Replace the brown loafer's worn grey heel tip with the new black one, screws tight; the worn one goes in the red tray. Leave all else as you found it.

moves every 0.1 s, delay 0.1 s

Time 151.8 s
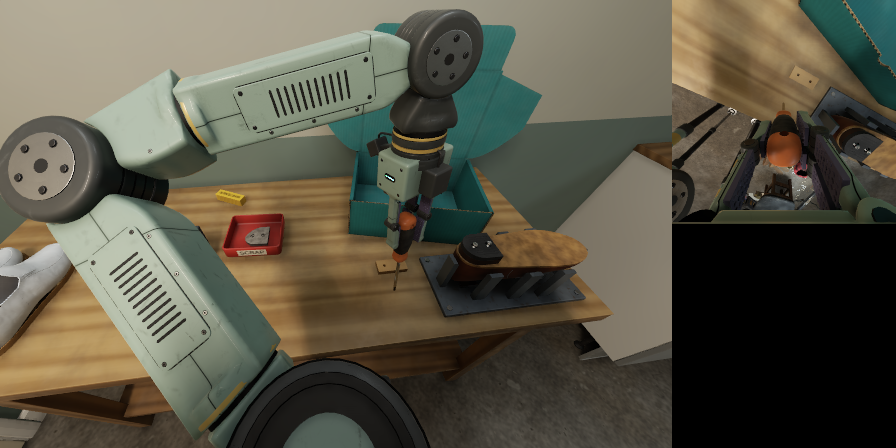C547 R525576317507600494582498557031e436539300 E496546

R528457503513492496500e524483510
R534459503510491496500e530480512
R539463503506490495500e537483517
R543467502502489496500e544486520
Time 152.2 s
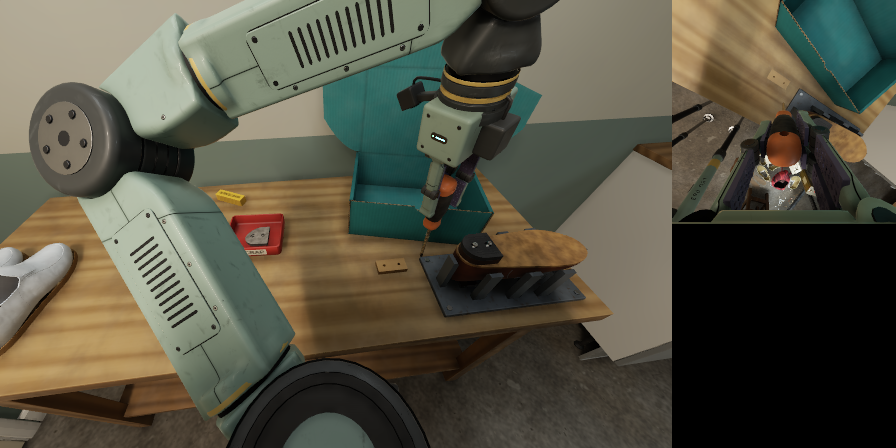C547 R537558318511599513575483564031e446532304 E496546

R545471502498488497500e549487520
R545479502494488501500e557491521
R542488501491489505500e562497523
R530503501492492506500e545502516
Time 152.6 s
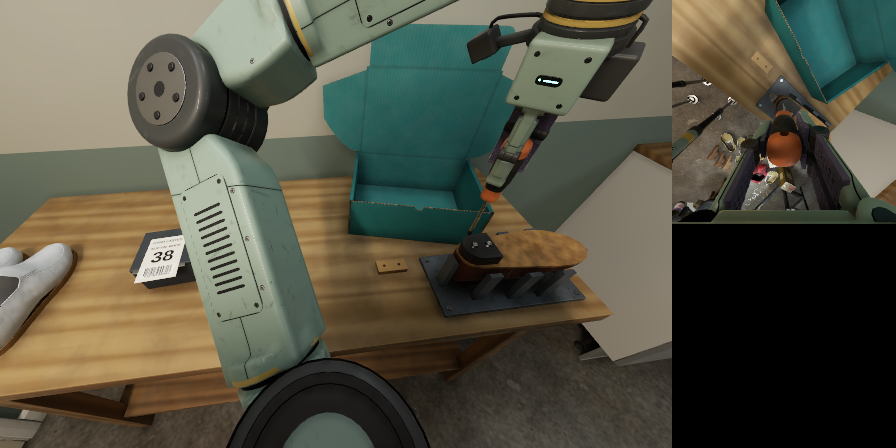C547 R557545319510599510561486578031e474526315 E496546

R517511501494495506500e526502509
R505509500
hold
hold
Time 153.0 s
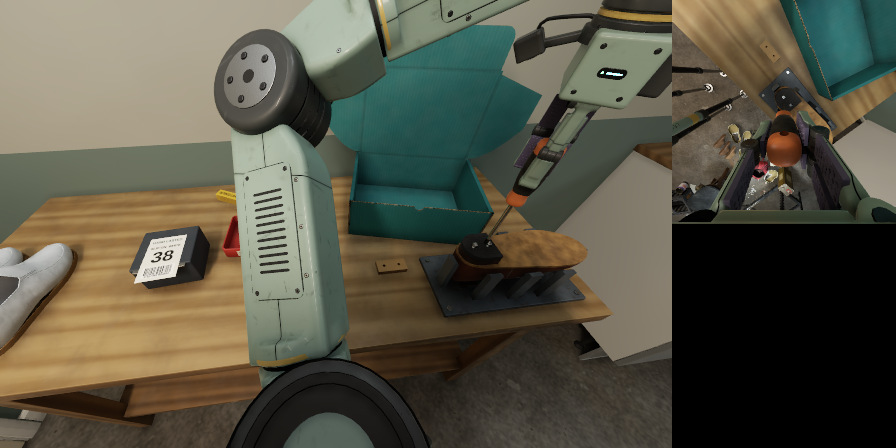C547 R564548319502600504557496582031e481527317 E496546

hold
hold
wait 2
R496502504499487500500e496501499
R492504508498476500500e492501499
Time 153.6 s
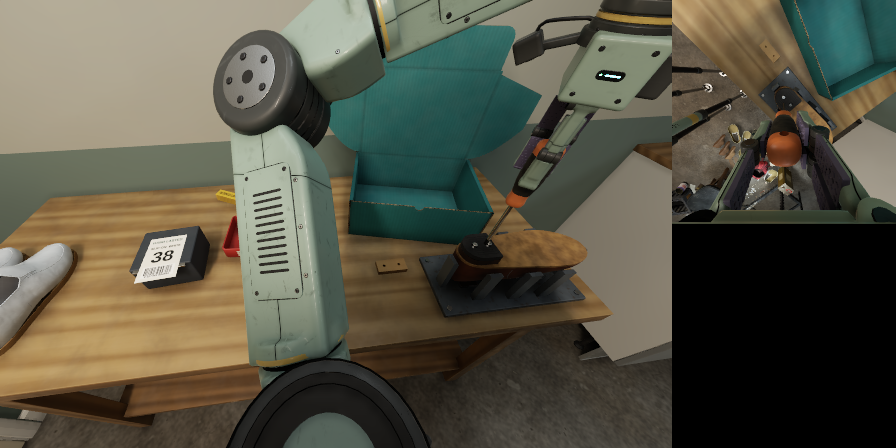C547 R564548319503600504555495583031e481527317 E496546

R493505507498482500500e493502500
R497506502
R500506500
R500505500501500500500
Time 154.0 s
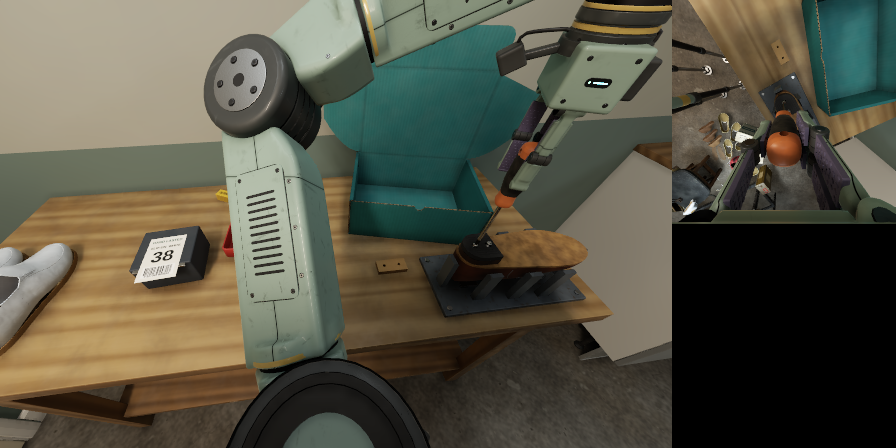C547 R562551321502600502537497593031e479528317 E496546

hold
hold
R501504501
hold
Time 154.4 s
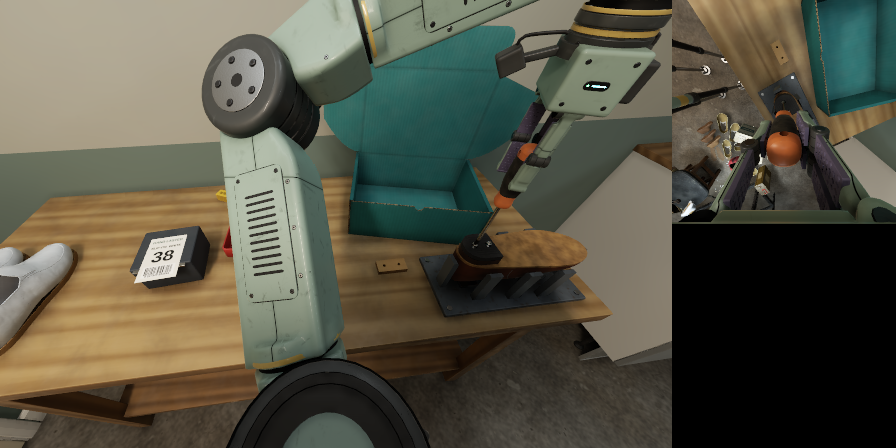C547 R561551321502600503536496593031e478528317 E496546

R501504501500504500500
R501504501500524501500
R502504501500546501500e511523518
R502504501501557502500e511521516
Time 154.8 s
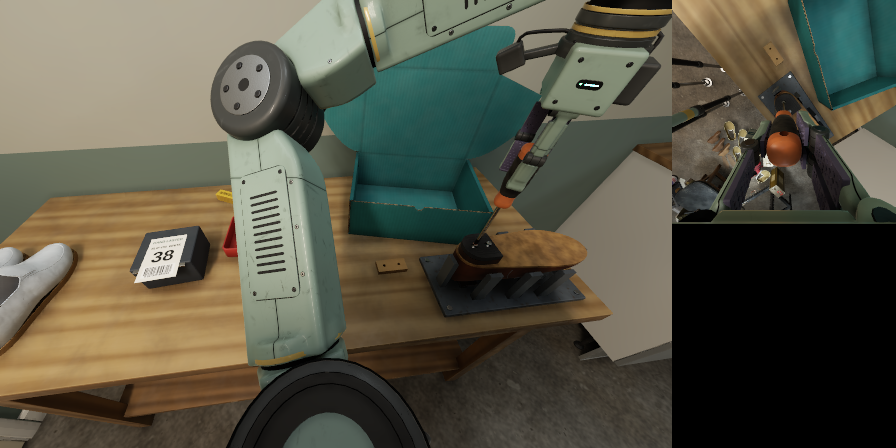C547 R562551322502600503565497576031e481532321 E496546

R502504500501561501500e506511508
R502503499501560501500e501503502
R502503499501561501500e501501501
R502503500501560502500e501501501
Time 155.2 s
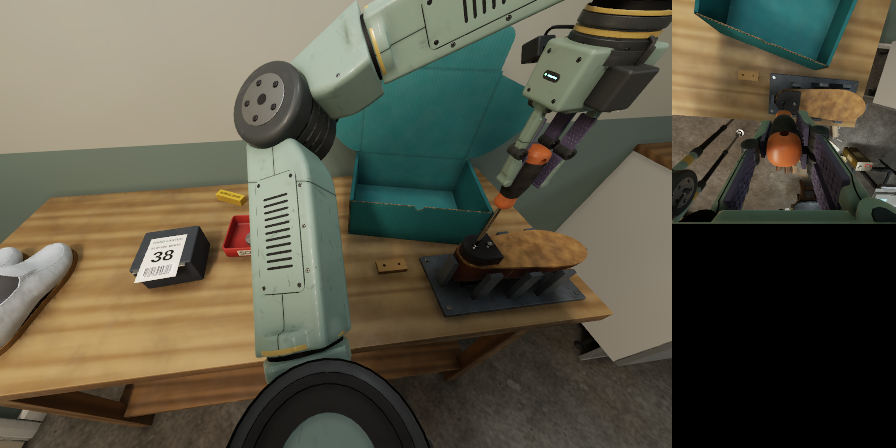C547 R562551321502600502599498510031e482534323 E496546

R501503499501560502500e500502501
R500503499501561501500e499502501
R500503499501561502500e499501501
R500503499502561502500e499501501
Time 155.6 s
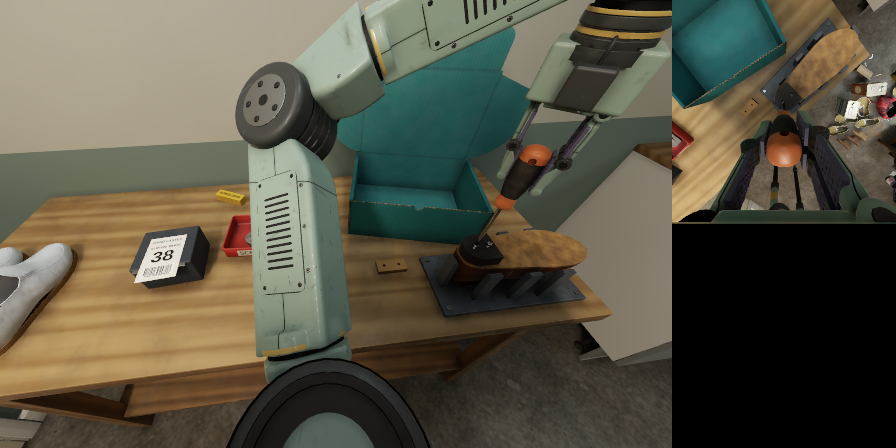C547 R563551321503600502571500430031e483535323 E496546

R499503499502559502500e499501500
R499503500501559502500e499501500
R499503501501561503500e499500500
R499503501502560503500e499500500
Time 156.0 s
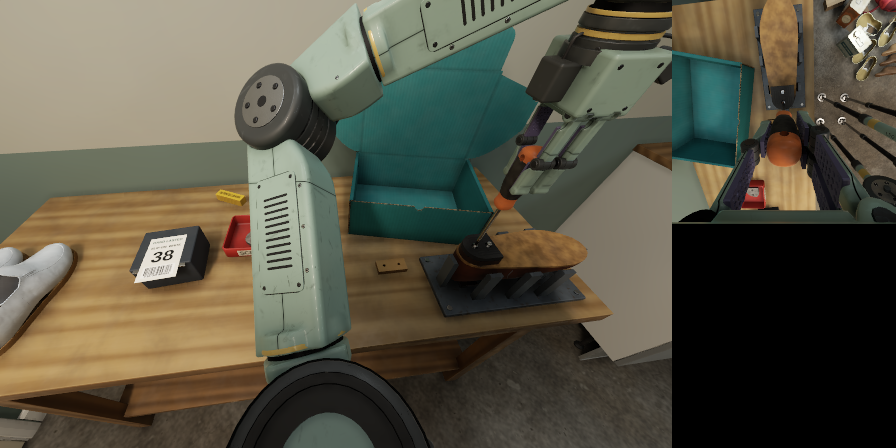C547 R563551321503600502492502400031e482535323 E496546

R498503501502559502500e499500500
R498503501502561502500e499501500
R499503501502561503500e500500500
R500503501502561503500e500499499
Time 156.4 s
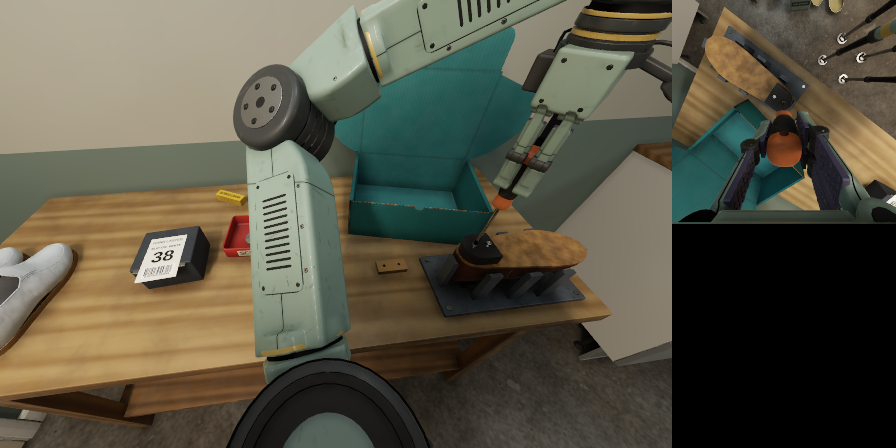C547 R562551321503600502413503451031e482535323 E496546

R500503502502560502500e500499499
R500503502502559502500e499501500
R500503502502559501500e499500500
R501503501503561501500e499500500
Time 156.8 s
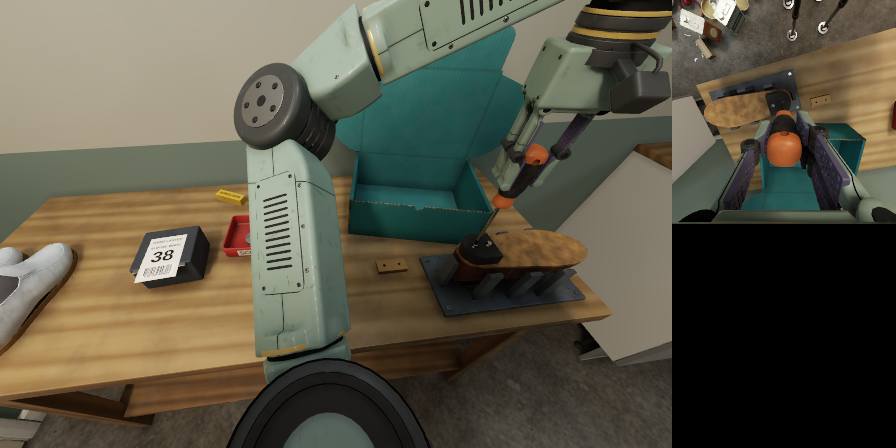C547 R562551321502600501406501535031e482535323 E496546

R501503501503560501500e499501500
R502503501502560501500e500501501
R502503501501555501500e499501501
R501503501501535500500
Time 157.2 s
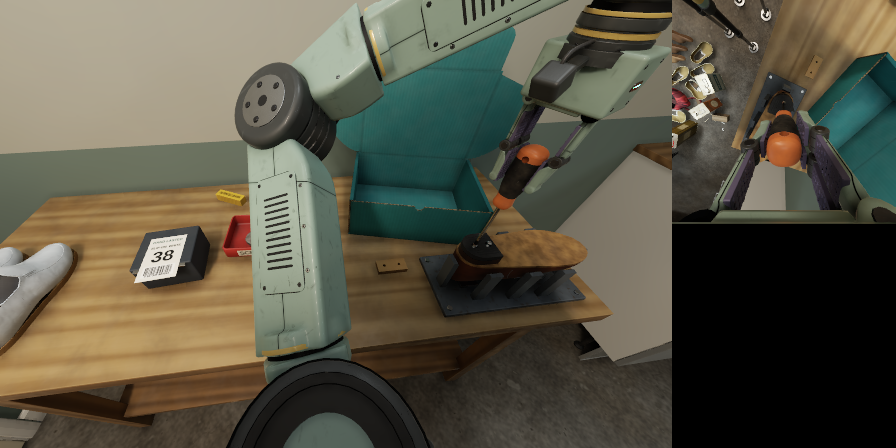C547 R562551321501600502457499590031e483535323 E496546

R501503500501514499500
hold
hold
R500498500500497499500e496495496
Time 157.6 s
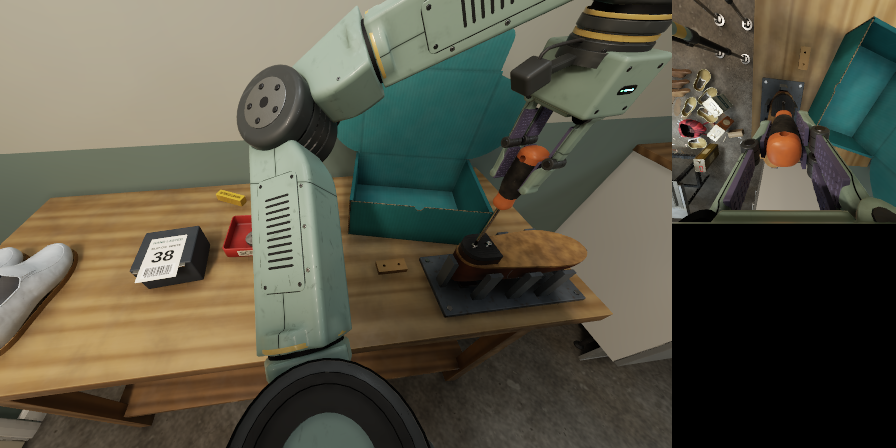C547 R562551321501600503477498597031e483535323 E496546

R499494500500491499500e494490492
R498494499499473499500e491483487
R498497499499454499500e488479483
R499499499499444498500e492485488
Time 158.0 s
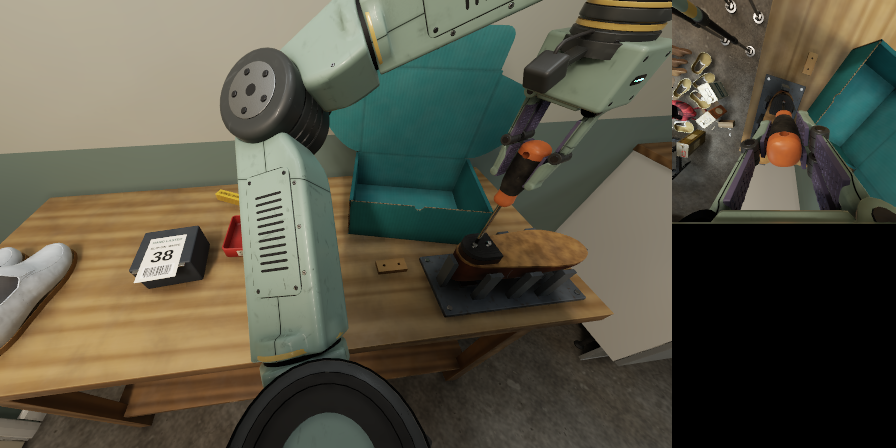C547 R561550321502600502442499581031e479528318 E496546

R500499500499442498500e496495495
R500500500499442498500e499499499
R500500499499442498500e500500500
R500500498499441498500e501500501
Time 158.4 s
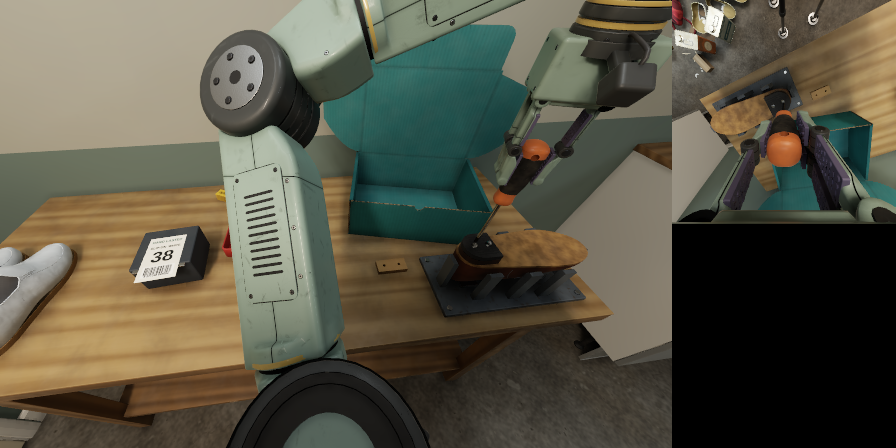C547 R561550321502600503402502520031e478527317 E496546

R501500498498443499500e501500501
R501500499498443499500e502500500
R501500499499441498500e501501500
R500499498499442498500e500501500
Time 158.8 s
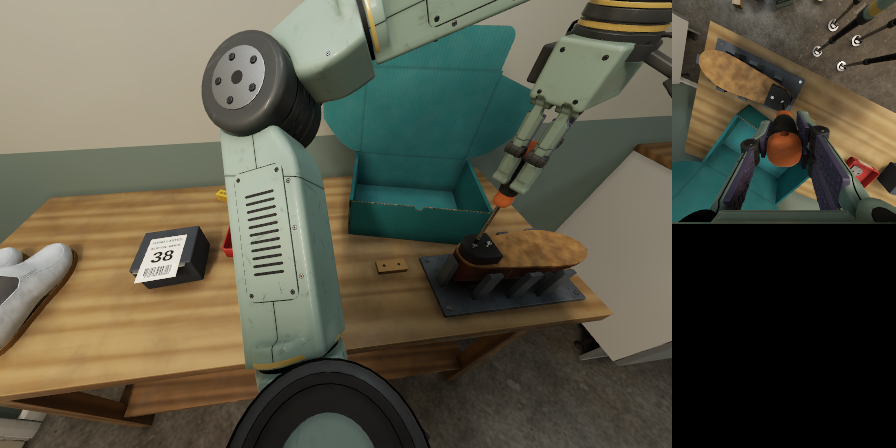C547 R562549320502600503428503431031e479527317 E496546

R500499498499442498500e501500501
R501500499499443499500e501500501
R501501499498443499500e502499500
R501500499498442498500e501500500
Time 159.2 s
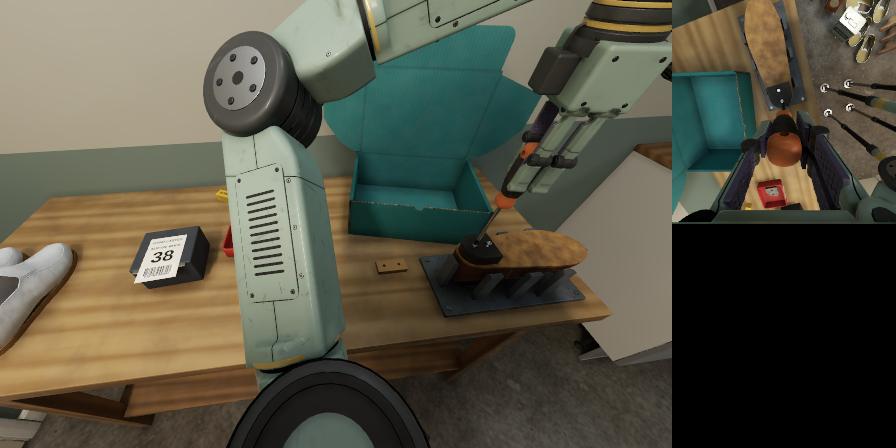C547 R562550319502600503494503400031e479527317 E496546

R501499499499442498500e501500500
R501500500499442499500e501500501
R501500500499442499500e501500501
R500500501499441499500e501501500
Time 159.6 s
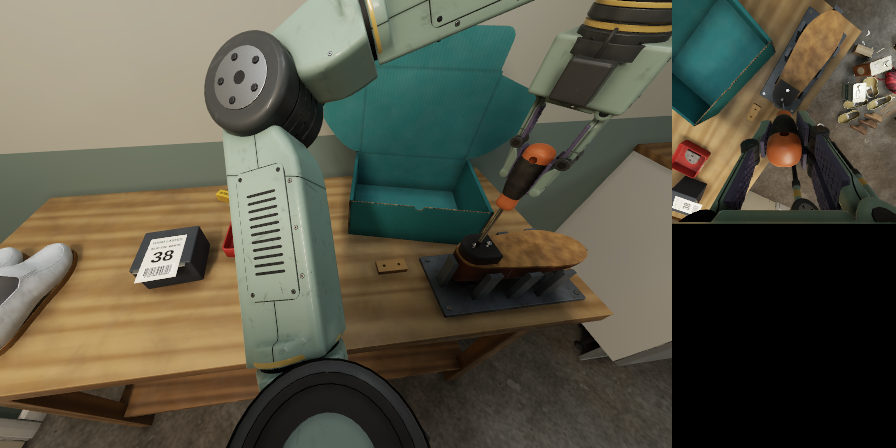C547 R562550319502600502578500438031e479527317 E496546

R500500500499442498500e500501500
R500500500499442498500e500500500
R500499501499446499500e500499500
R500500501499460499500e501500500
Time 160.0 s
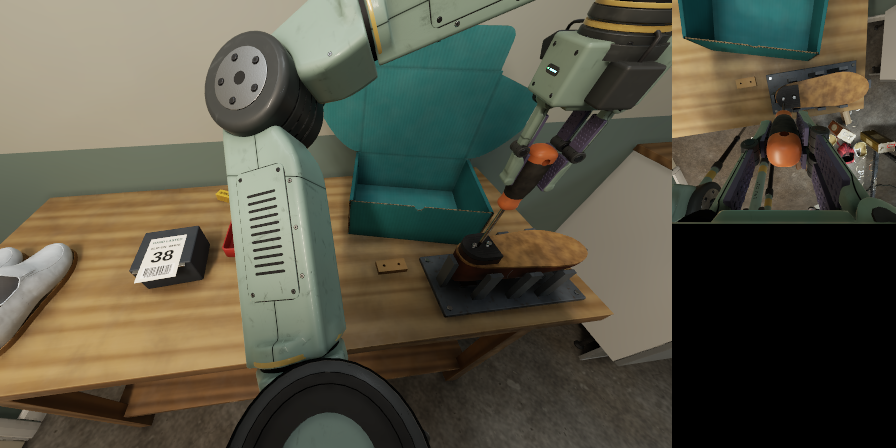C547 R562550319502600503600498507031e479527317 E496546

R500500500499478499500
R500500500500491500500e500500500
hold
hold
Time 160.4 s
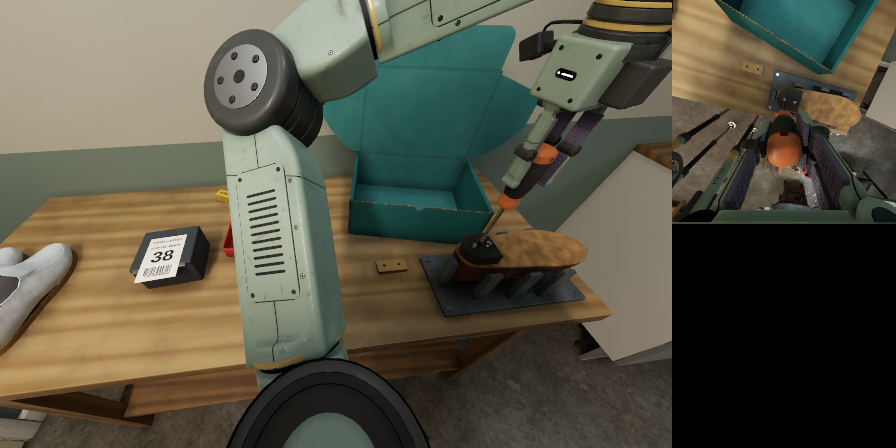C547 R562550320502600503593497537031e479527317 E496546

hold
R500500504
R500501508
R500505506500503500500
R500507501500509500500
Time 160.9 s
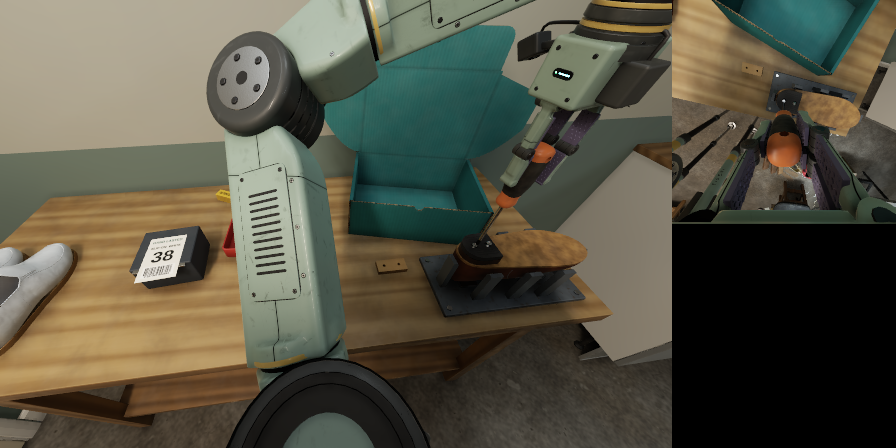C547 R562550322502600503593497536031e479528318 E496546

R501505499500528500500
R501503499501548501500
R501503500501557502500e509517513
R501503500501559502500e504509506
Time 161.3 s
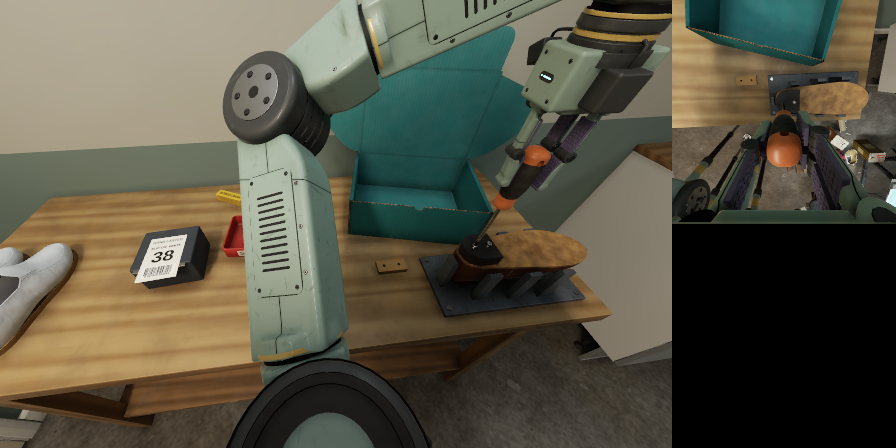C547 R563551321502600503599498486031e483534323 E496546

R500503499501559501500e501504502
R500503499501559501500e499502501
R500503499501560502500e500501501
R500503499501560502500e500500500
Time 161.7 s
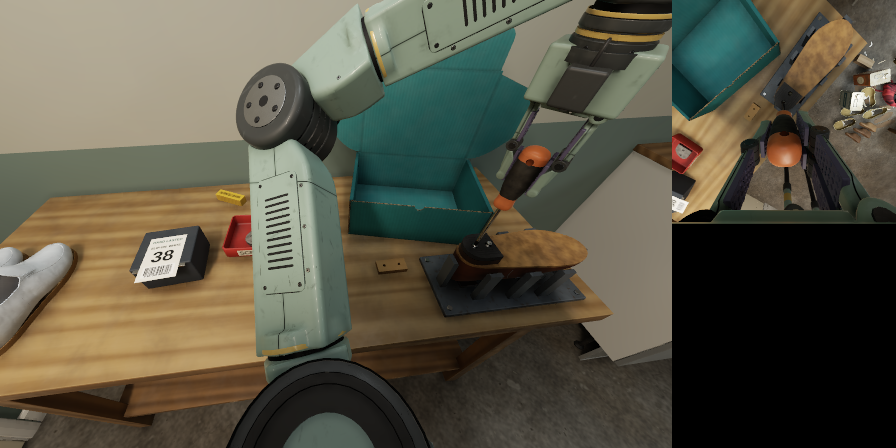C547 R563551321503600503563500422031e483535323 E496546

R500503499501560502500e499501500
R499503500501559502500e499501500
R499503500501559502500e499501501
R499503500501559502500e499501501
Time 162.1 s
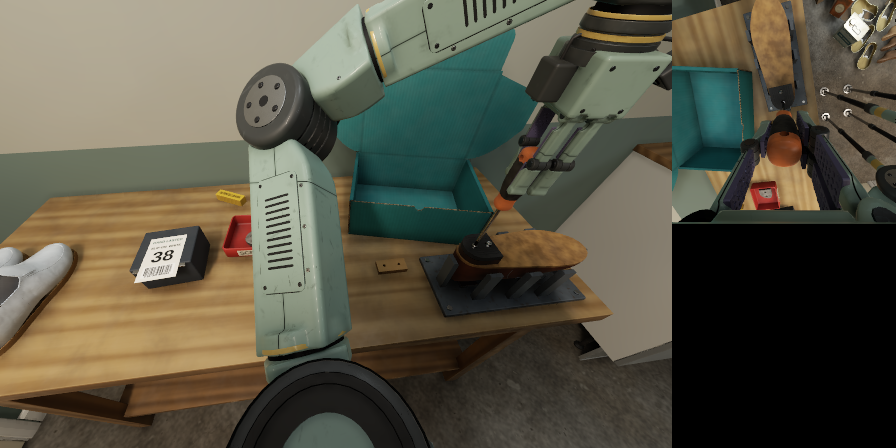C547 R563551321503600502469503405031e483535323 E496546

R499503500501559502500e499501500
R499503500501561502500e498501500
R499503501501561502500e498501500
R499503501502560502500e498501500
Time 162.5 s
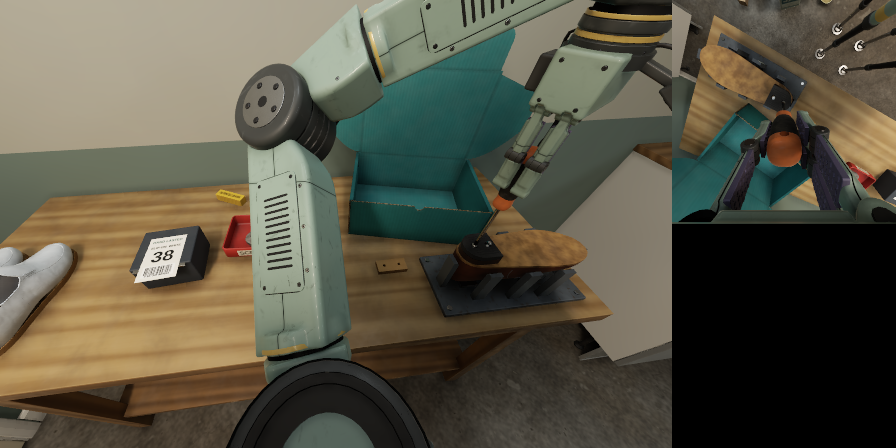C547 R562552320502600502412503452031e482535323 E496546

R499503501502559502500e498501500
R499503501501559502500e498501500
R500503502501560502500e498501500
R500503502501560501500e498501500
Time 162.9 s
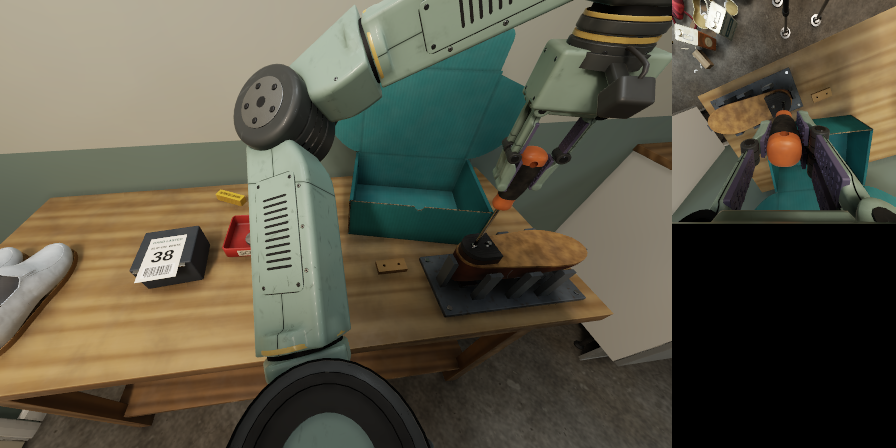C547 R562551321502600503412501547031e482535323 E496546

R500502502501560501500e498501501
R500502502501557501500e499501501
R501502501501536501500
hold
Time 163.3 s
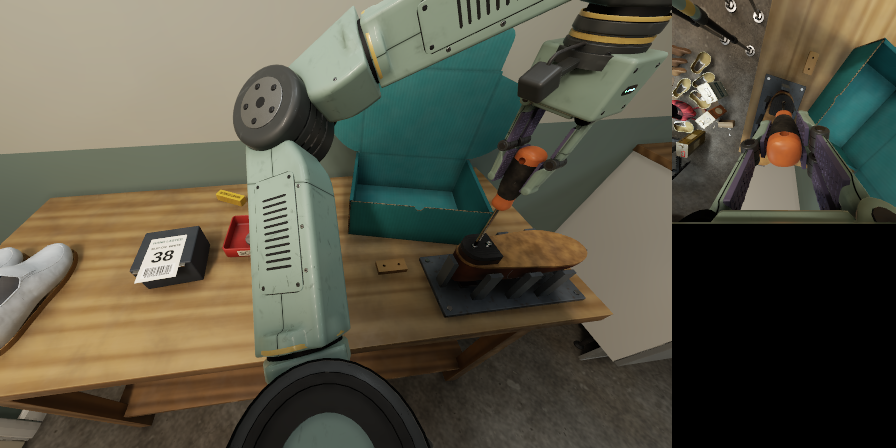C547 R562552321502600502467499595031e482535323 E496546

hold
hold
R499498500500498499500e496495496
R499494500500491499500e495490493
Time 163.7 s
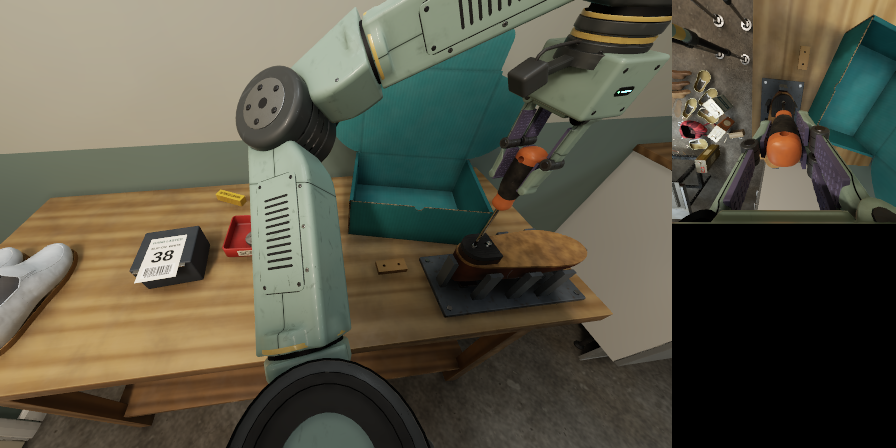C547 R562552321502600503478498597031e482535323 E496546

R499494499499472499500e492483487
R499497499499453499500
R500499499499444498500e492484487
R501499499499443498500e497494495
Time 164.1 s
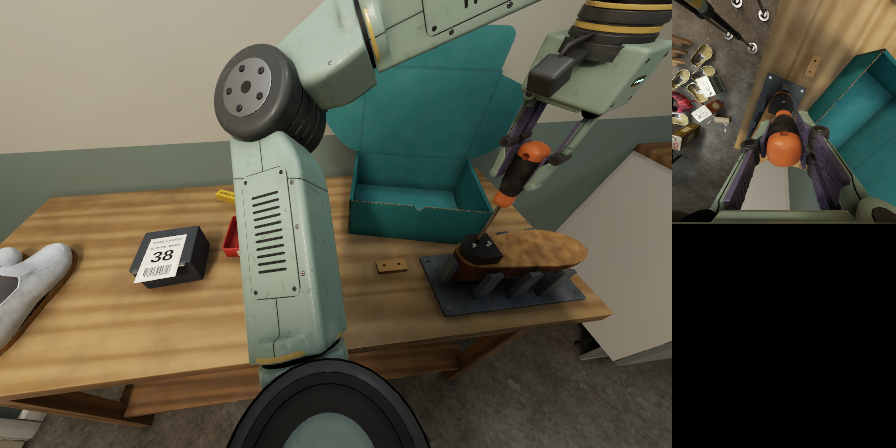C547 R561550321502600503442499582031e479529318 E496546

R501500499499442498500e500499499
R501500498498442498500e501500500
R501499498498443498500e502500501
R501500499498442499500e502500501
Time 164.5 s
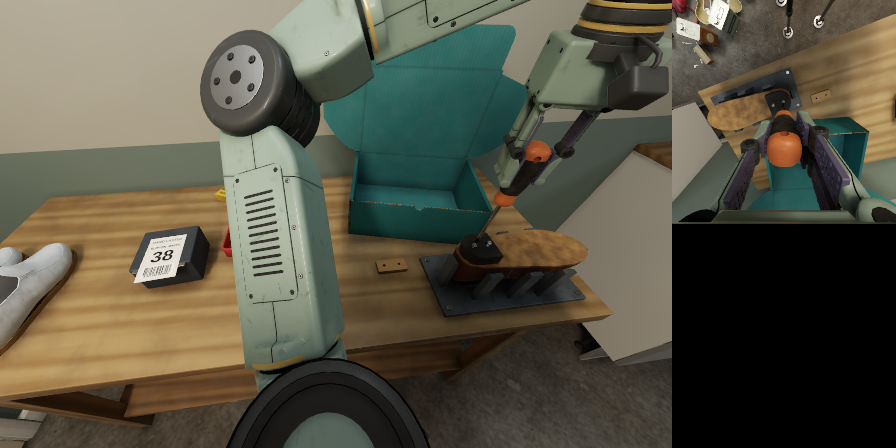C547 R562550320502600503401502511031e478527317 E496546

R502500499499441499500e502500501
R502500499499442499500e502500501
R502500499499443498500e502501501
R501500500499442498500e501501501
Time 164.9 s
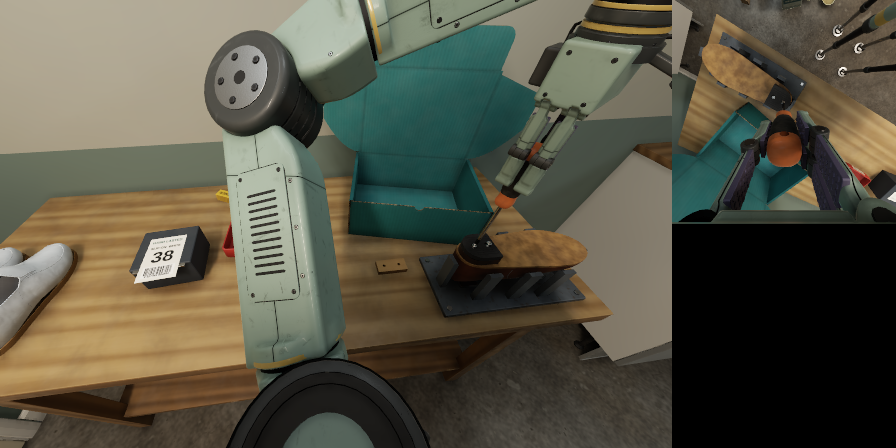C547 R562550320502600502426503432031e479527317 E496546

R501500500499441498500e501500500
R501499500499442499500e502500500
R501500500499441499500e502500500
R501500500499442498500e501500500
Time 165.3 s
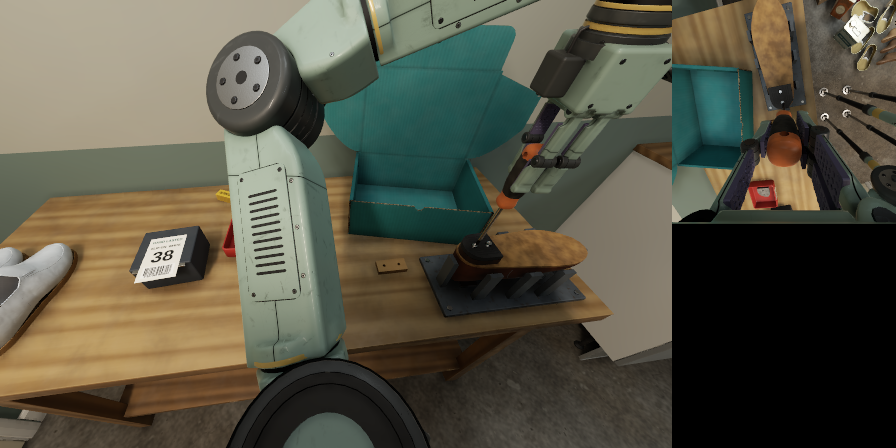C547 R563550320502600503503503400031e480527317 E496546

R500500500499441498500e499500500
R499499501498442498500e500500500
R499500501498441498500e500500500
R499500501499441499500e500500500
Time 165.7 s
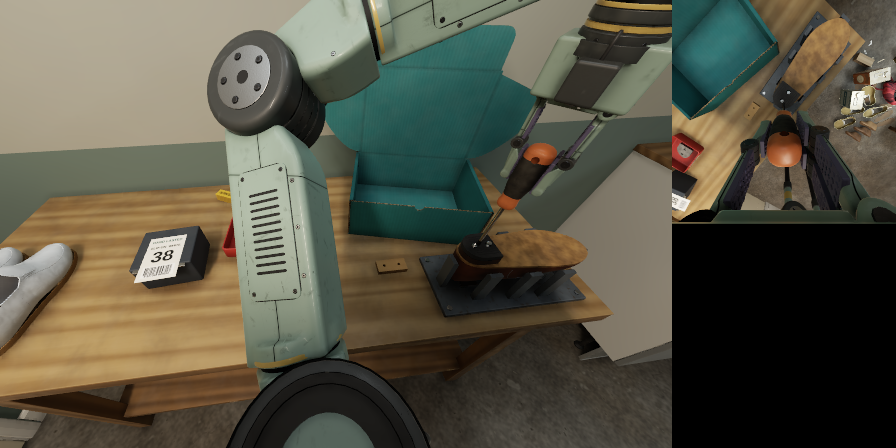C547 R563550320502600503577500436031e480527317 E496546

R499500501499442499500e500500500
R499499501499445499500e500500500
R499500501499461499500e499500500
R500500500499479499500e500500500
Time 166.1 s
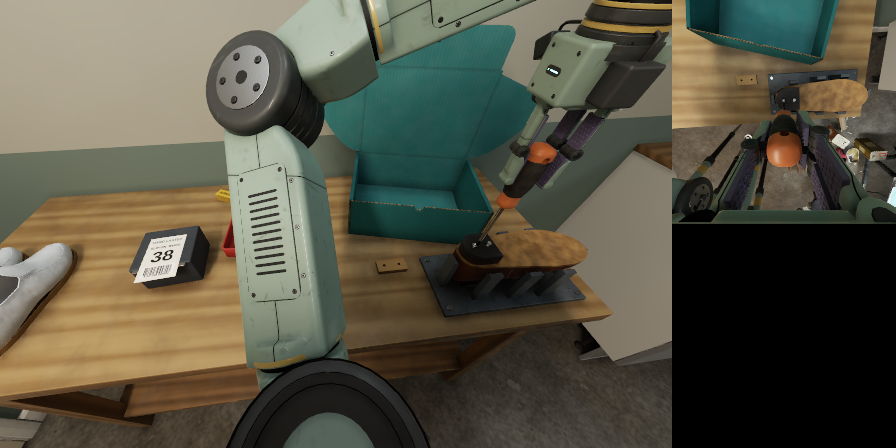C547 R562550320502600503599498516031e479527317 E496546

R500500499500491500500
hold
hold
hold
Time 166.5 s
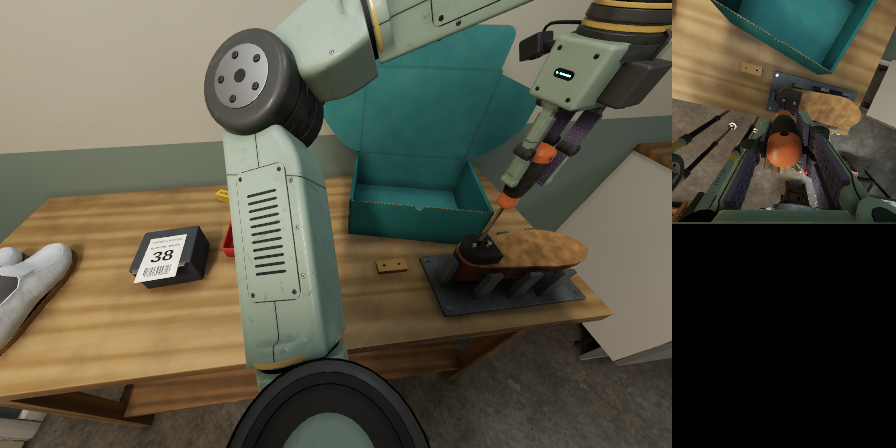C547 R562550320502600503594497535031e479527317 E496546

R500500504
R500501506
R500505504500503500500
R500508501500509500500
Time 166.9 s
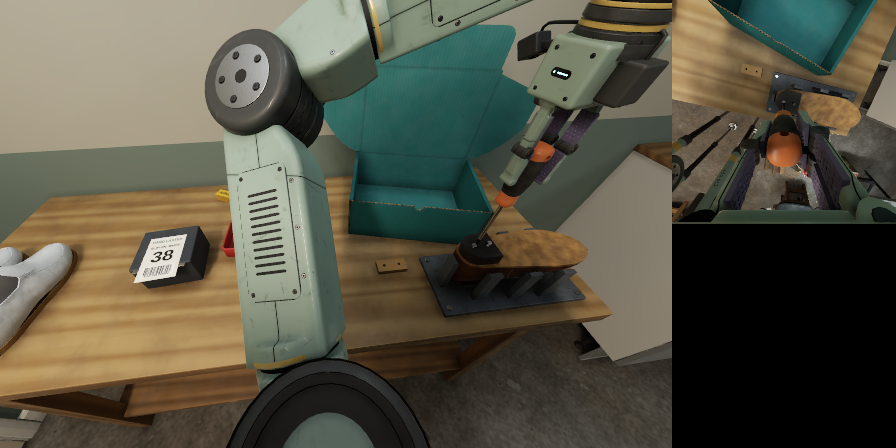C547 R562550322502600503594497535031e479527317 E496546

R501506500501528500500
R501503499501547501500e512523518
R502503500501558502500e511521516
R501503500501560502500e506511508
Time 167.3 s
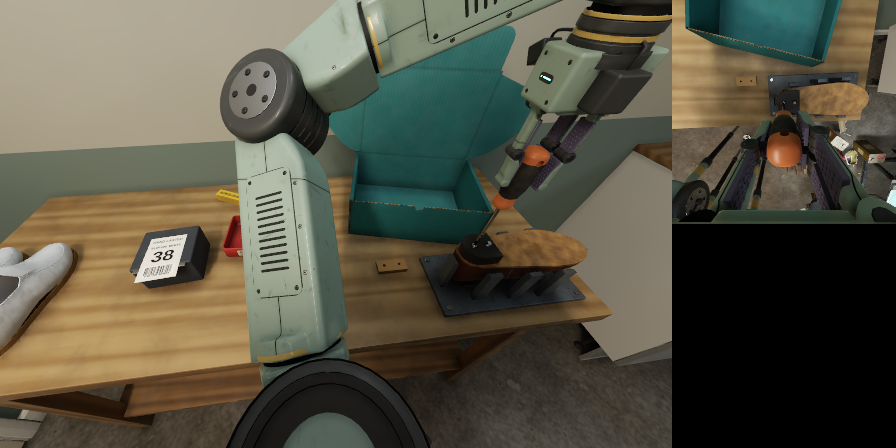C547 R563552322502600503600498498031e481533321 E496546

R501503499501559501500e500504502
R500503499501561501500e499501501
R500503499501560502500e499501501
R500503499501559502500e499502501
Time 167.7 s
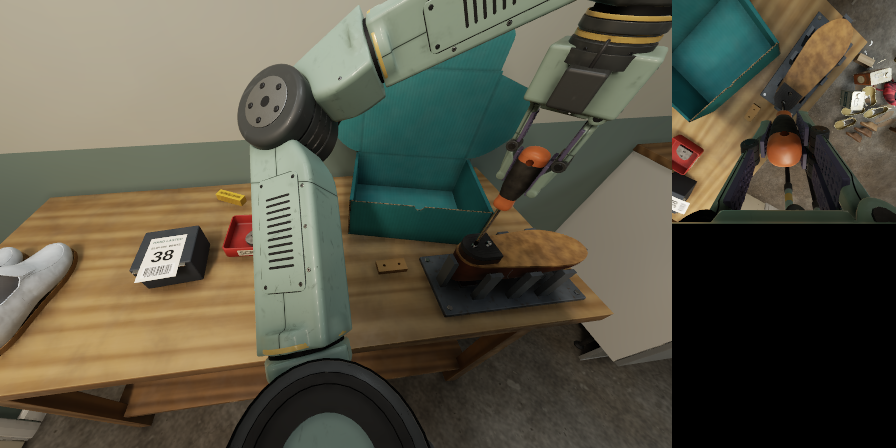C547 R563552321502600503553501415031e483535323 E496546

R500503499501559502500e499501500
R499503500501559502500e499501500
R499503500501559502500e498501500
R499503500501560502500e498501500
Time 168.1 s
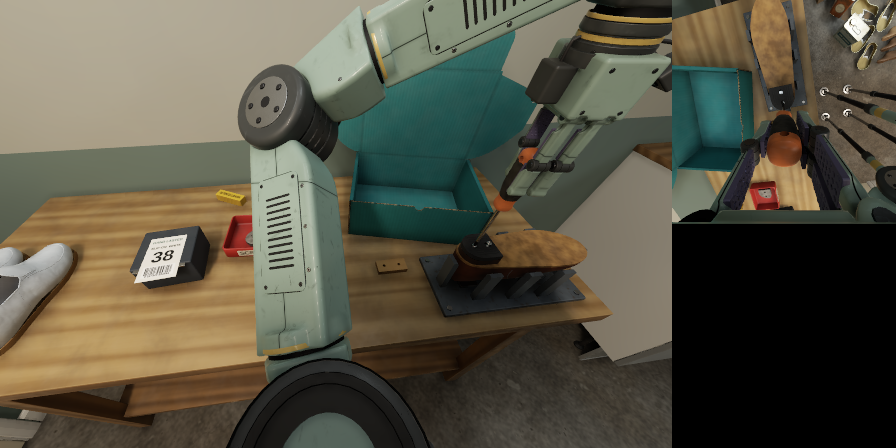C547 R563552321502600502480503402031e483535323 E496546

R499503500502560502500e498501500
R498503500502560501500e497501500
R498503501502559501500e497501500
R499503502501560502500e498501500
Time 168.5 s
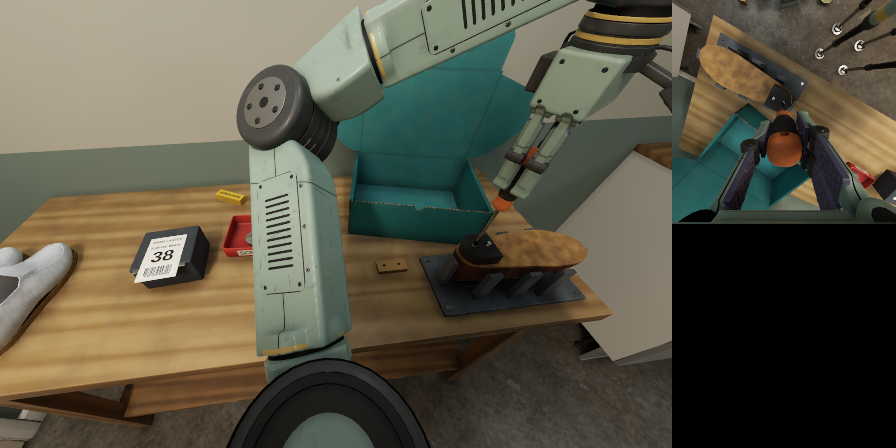C547 R562552320502600502412503452031e482535323 E496546

R500503502502561502500e499500500
R500503501502560501500e498500500
R499503502502558501500e497501500
R500503502502560501500e498501500
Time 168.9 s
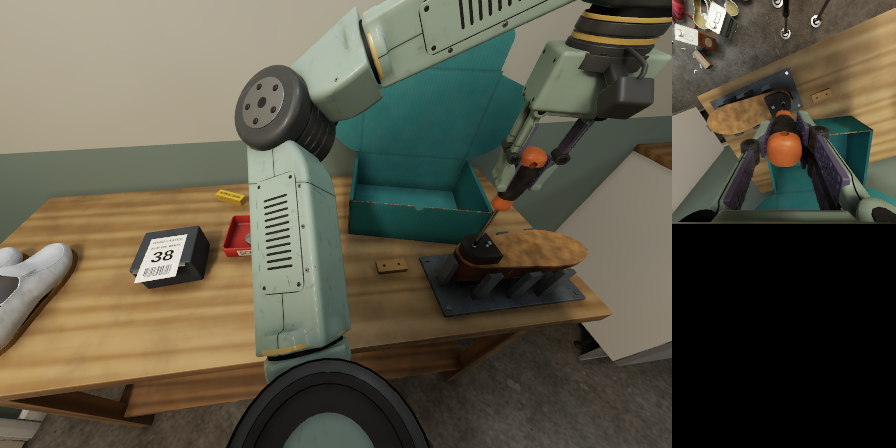C547 R562552321502600502411501546031e482535323 E496546

R500503502501560501500e499501501
R501503502501556501500e499501501
R501503501501536500500
hold
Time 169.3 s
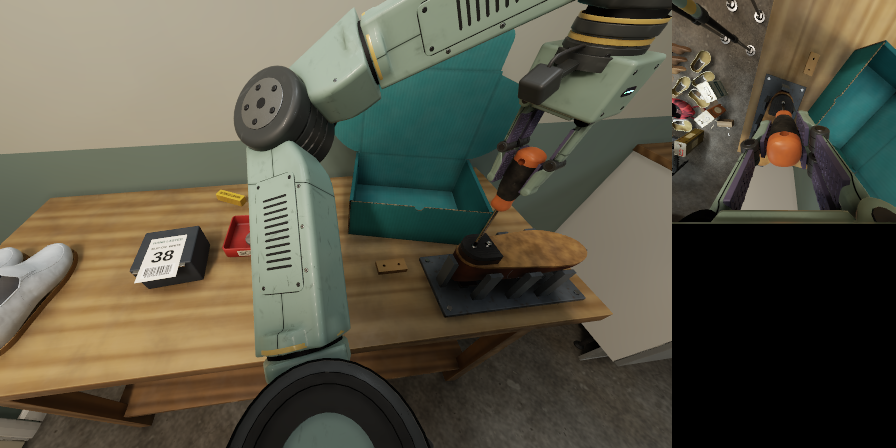C547 R562552321502600502466499594031e482535323 E496546

hold
hold
R500498501500497500500e497495496
R500494501500491499500e496490493
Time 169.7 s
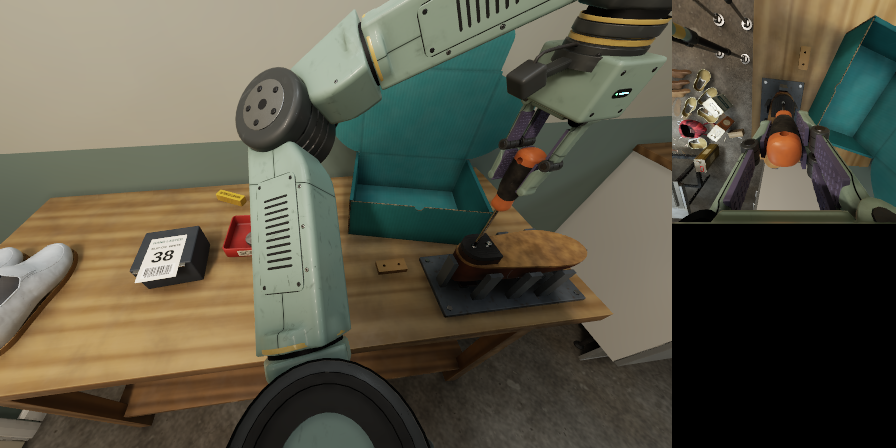C547 R562552321502600503477498597031e482536324 E496546

R499494499500472499500e492483488
R499497498499454499500e489477482
R500499498499445498500e491483486
R501499499499443498500e497493494
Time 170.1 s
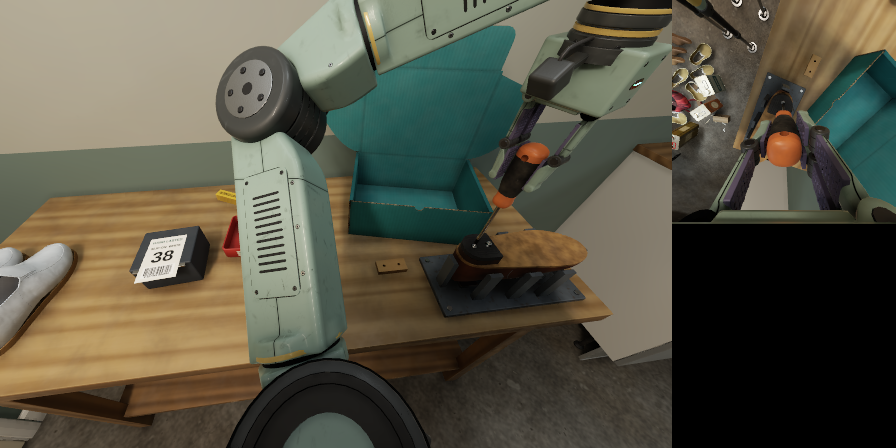C547 R561551321502600503442499581031e479529318 E496546

R501499499499442498500e500498499
R501500499498442498500e501500500
R501500498498441498500e501501501
R502500499499443499500e502500501
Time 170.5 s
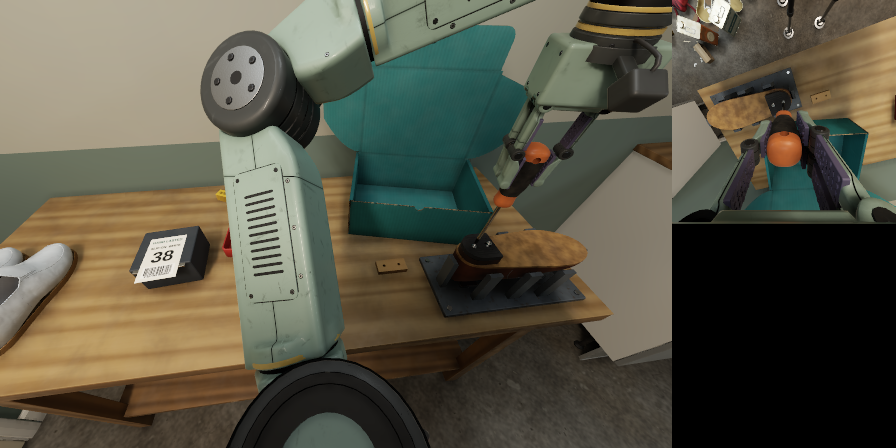C547 R562550320502600502400502500031e478527317 E496546

R502500499499442499500e503500501
R502500499499442498500e502500500
R501500499499442498500e501501500
R501499500499443498500e502500501
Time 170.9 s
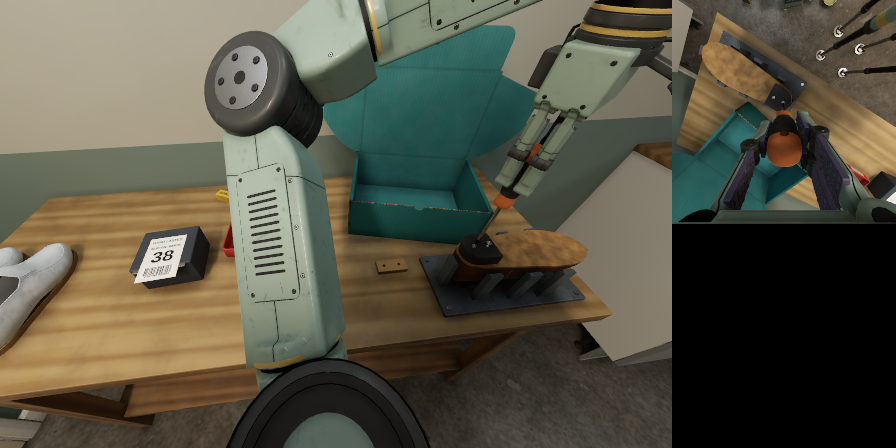C547 R563550320502600503436504424031e479527317 E496546

R502499500498443498500e502500501
R502500500498441498500e502500501
R501500500499442499500e502500500
R500500500499442499500e501500500
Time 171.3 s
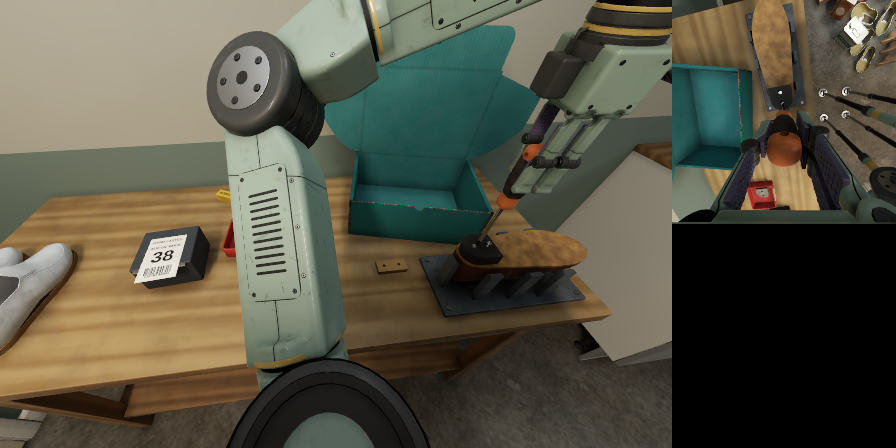C547 R563550320503600502515502401031e480527317 E496546

R500500501499442499500e500500500
R499500502499441498500e500500500
R499500502499442498500e499500500
R499500501499443498500e499500500
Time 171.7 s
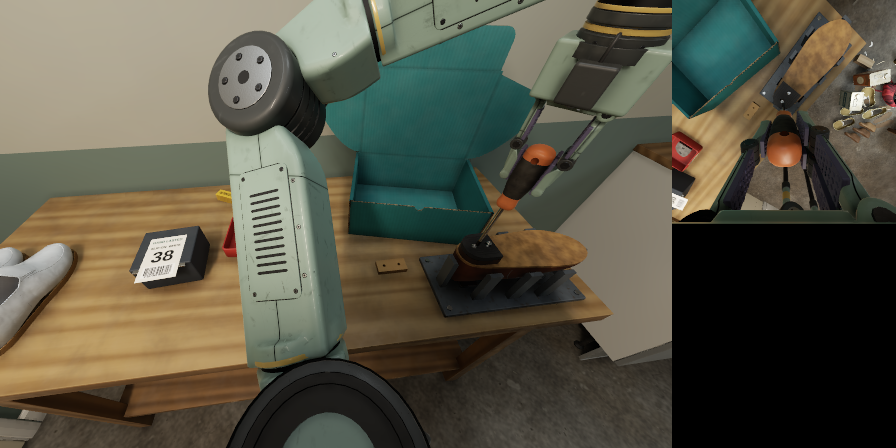C547 R563550320502600503579500438031e480527317 E496546

R499500500498442499500e500500500
R499500500498446499500e500500500
R499499500499461499500e500500500
R499499500500478499500
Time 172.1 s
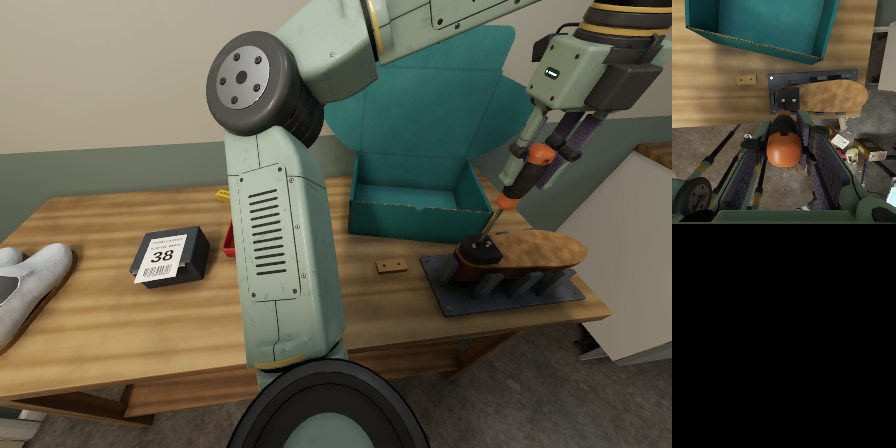C547 R563550320502600502599498516031e479527317 E496546

R500500500500491500500e500500500
hold
R500500500500499500500
hold
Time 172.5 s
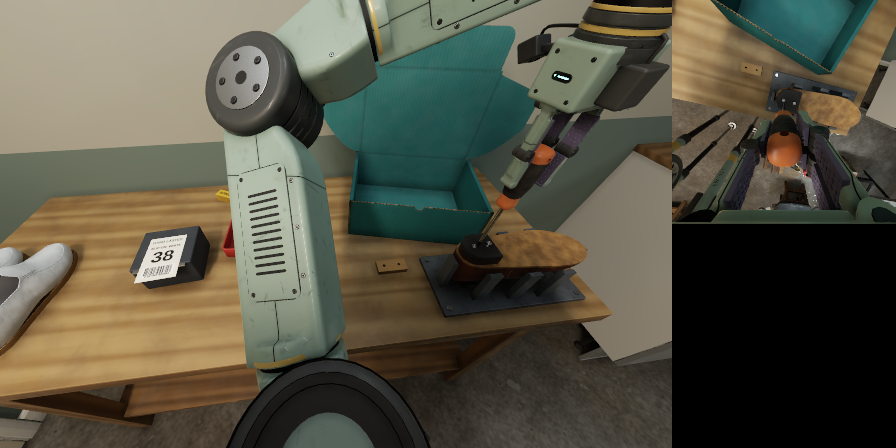C547 R563550321502600503593497535031e479527317 E496546

hold
R500500503
R500502506500501500500
R499505505500503500500
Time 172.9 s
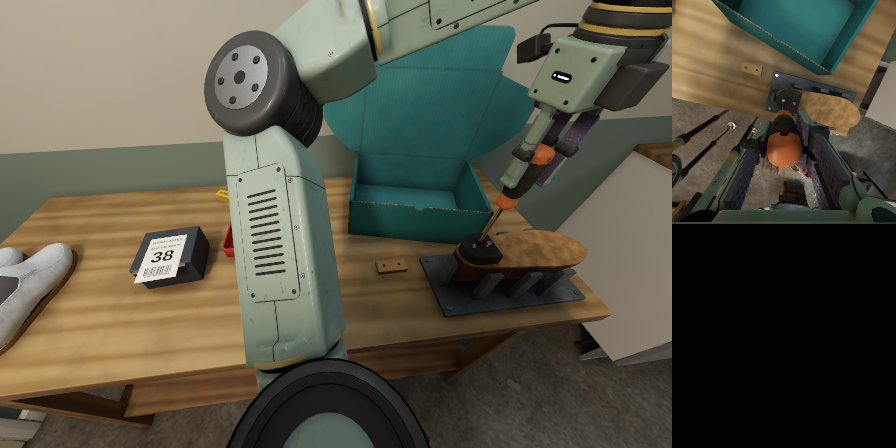C547 R562550321502600503593497536031e479527317 E496546

R500508501500509500500
R501506499501528501500
R502503499501547501500
R502503499501557502500
